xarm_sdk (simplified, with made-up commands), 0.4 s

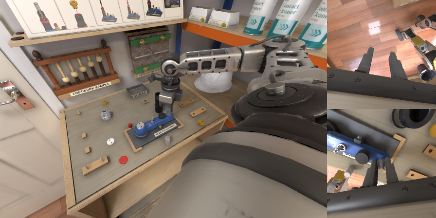R 333 -376 84, -1 0 -100, 35 -94 0, 17. L 310 309 239, 0 0 -100, -71 -70 0, 35. Base. Head -49 44. Camera 94 -62 476, 47 -54 -69, -75 -66 0
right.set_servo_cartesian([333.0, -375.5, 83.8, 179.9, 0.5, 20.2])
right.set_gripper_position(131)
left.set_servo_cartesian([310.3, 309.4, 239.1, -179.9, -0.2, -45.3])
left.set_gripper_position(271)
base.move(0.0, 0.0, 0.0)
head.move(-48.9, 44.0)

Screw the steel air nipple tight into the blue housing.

right.set_servo_cartesian([333.0, -375.6, 83.8, 179.9, 0.5, -29.5])
right.set_gripper_position(62)
left.set_servo_cartesian([310.6, 309.3, 239.0, -179.9, -0.2, -45.3])
